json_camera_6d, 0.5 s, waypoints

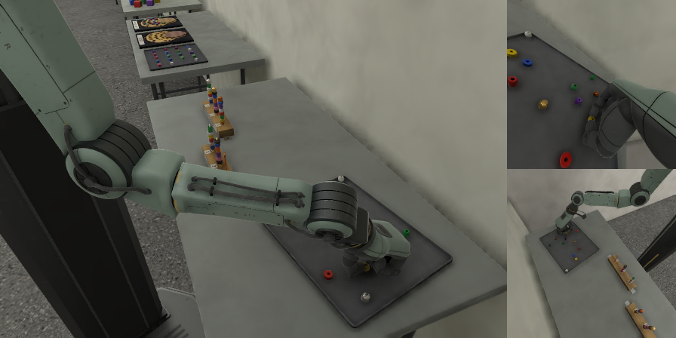R 227 201 683, 3 79 61, 93 -24 27, 1, tips 22 40 128, 24 68 131, 8 52 80, -13 50 71. Base. Camera 594, -3 -79 -61
{"arm": {"position": [0.227, 0.201, 0.683], "rotation": [-0.363, -0.560, 0.745, 0.931, -0.241, 0.273], "gripper": 0.001, "thumb": [0.022, 0.040, 0.128], "index": [0.024, 0.068, 0.131], "middle": [0.008, 0.052, 0.080], "ring": [-0.013, 0.050, 0.071]}, "base": [0.000, 0.000, 0.000]}

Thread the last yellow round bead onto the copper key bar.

{"arm": {"position": [0.180, 0.120, 0.672], "rotation": [-0.363, -0.560, 0.745, 0.931, -0.240, 0.273], "gripper": 0.000, "thumb": [0.022, 0.044, 0.127], "index": [0.025, 0.065, 0.129], "middle": [0.008, 0.053, 0.078], "ring": [-0.013, 0.051, 0.069]}, "base": [0.000, 0.000, 0.000]}
